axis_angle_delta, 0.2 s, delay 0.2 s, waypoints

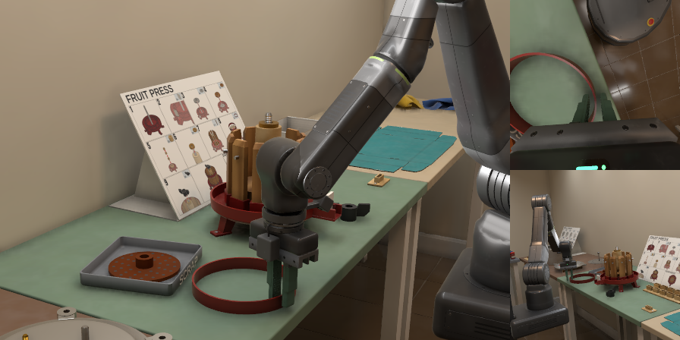R 378 314 21, 0 0 -100, -95 32 0, 20. Base. Camera -51 1274 542, 43 -86 -28, -89 -45 2

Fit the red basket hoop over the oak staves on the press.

position: 0.0 0.0 0.0; rotation: 0.19 -0.96 0.21 0.5; gripper: 0.0
base: 0.0 0.0 0.0
